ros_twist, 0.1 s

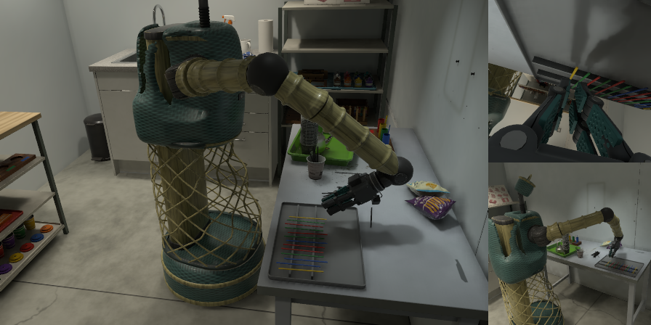R 680 -410 76, -79 -18 -58, 22 -97 0, 11. Base. Camera 874 -1502 778, -37 82 -45, 92 39 -4

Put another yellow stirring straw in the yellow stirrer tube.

twist: {linear: {x: -0.013, y: -0.002, z: -0.022}, angular: {x: 0.00, y: 0.00, z: 0.00}}
gripper: {position: 0.011}
cmd_vel: {linear: {x: 0.000, y: 0.000}, angular: {z: 0.00}}
